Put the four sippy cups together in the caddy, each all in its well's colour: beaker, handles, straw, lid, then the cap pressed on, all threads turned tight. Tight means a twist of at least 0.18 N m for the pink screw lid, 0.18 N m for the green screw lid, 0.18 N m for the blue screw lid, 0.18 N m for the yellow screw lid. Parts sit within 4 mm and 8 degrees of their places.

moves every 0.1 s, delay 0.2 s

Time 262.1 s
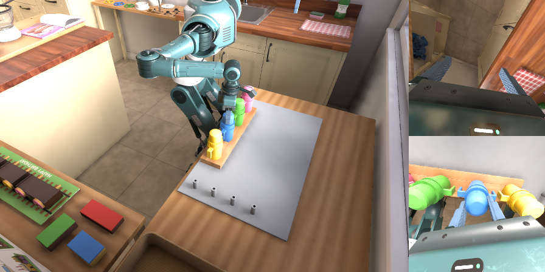C542 R525663456500600500489500401045e450606464 L633615654499600500529500596110e566564690

R500500500
hold
hold
R500492500
R501484500
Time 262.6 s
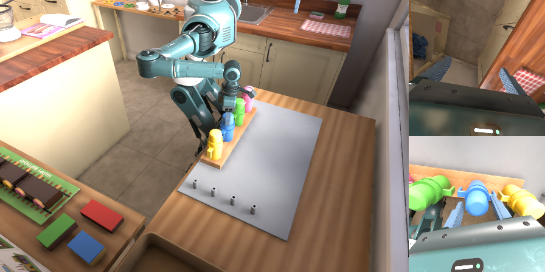C542 R525663456500600500489500401060e450606464 L633615654499600500529500596110e566564690

R506476502
R515472505500500500540
R531473511500500500540
R547478517500500500540
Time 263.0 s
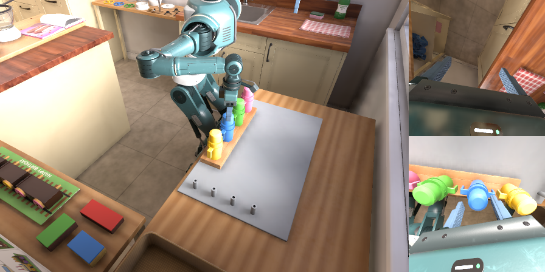C542 R528654457500600500489500401065e453606462 L633615654500600500529500596110e566564690

R556483521500500500537
R558485522
R559486522
R558487522
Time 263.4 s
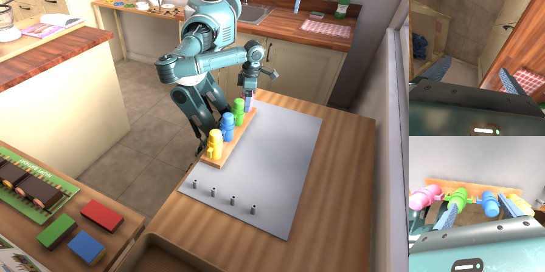C542 R552645466500600500489500401105e476606453 L633615654500600500529500596110e566564690

R556489521
R551492519e555495502
R537498514e539494504
R523503508
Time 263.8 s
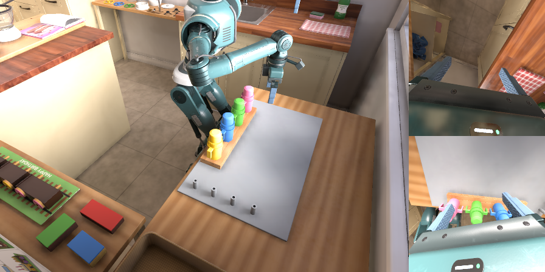C542 R572641474500600500489500401110e502605451 L633615654500600500529500596110e566564690

R510504503
hold
hold
hold
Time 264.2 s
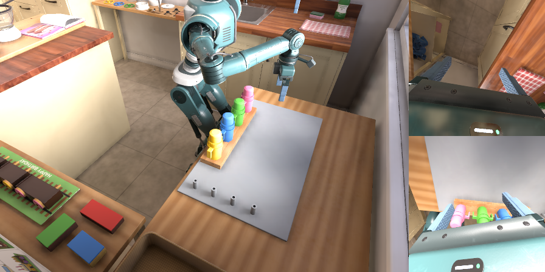C542 R578642476500600500489500401110e509604452 L633615654499600500529500596110e566564690

hold
hold
hold
hold
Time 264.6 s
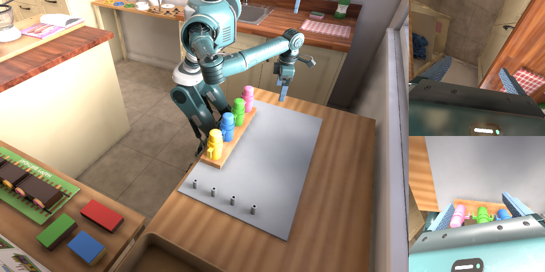C542 R578642476500600500489500401110e508604452 L633615654500600500529500596110e566564690

hold
hold
hold
hold
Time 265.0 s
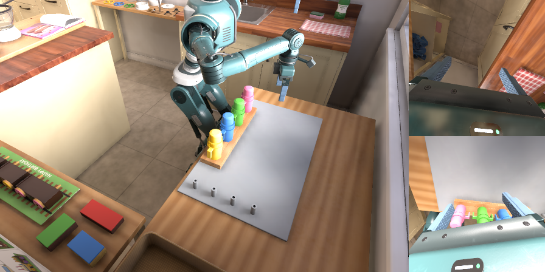C542 R578642476500600500489500401110e508604452 L633615654500600500529500596110e566564690

done
